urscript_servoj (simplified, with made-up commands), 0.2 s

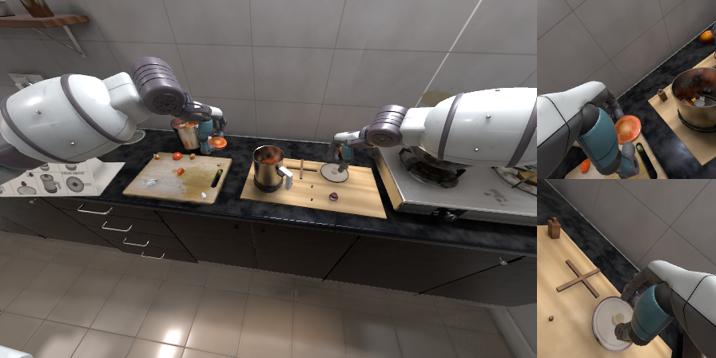R joints 130 47 -120 104 63 -41 53, 784 -164 75, -1 0 -100, 94 35 0, 46, tips 21 25 153, 34 91 154, 9 91 155. L joints 90 66 -57 123 58 -78 48, 677 275 185, 1 0 -100, -100 10 -1, 29, tips 23 -23 135, 25 -91 135, 8 -55 84. Torso joints 443. Base. Head 10 47. Camera 213 14 548, 67 12 -73, 17 -99 0
right: servoj([2.2670, 0.8166, -2.0882, 1.8232, 1.1061, -0.7154, 0.9219])
right: rq_move(157)
right: set_thumb([0.021, 0.025, 0.153])
right: set_index([0.034, 0.091, 0.154])
right: set_middle([0.009, 0.091, 0.155])
left: servoj([1.5741, 1.1471, -0.9975, 2.1543, 1.0063, -1.3534, 0.8440])
left: rq_move(192)
left: set_thumb([0.023, -0.023, 0.135])
left: set_index([0.025, -0.091, 0.135])
left: set_middle([0.008, -0.055, 0.084])
set_torso([0.443])
set_base([0.000, 0.000, 0.0000])
set_head([0.1730, 0.8181])

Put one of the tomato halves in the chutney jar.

right: servoj([2.2661, 0.8176, -2.0883, 1.8235, 1.1051, -0.7137, 0.9223])
right: rq_move(155)
left: servoj([1.6393, 1.0099, -1.0236, 2.1734, 0.9730, -1.4801, 0.9410])
left: rq_move(200)
left: set_thumb([0.024, -0.026, 0.135])
left: set_index([0.025, -0.089, 0.135])
left: set_middle([0.008, -0.054, 0.084])
set_base([0.000, 0.000, 0.0003])
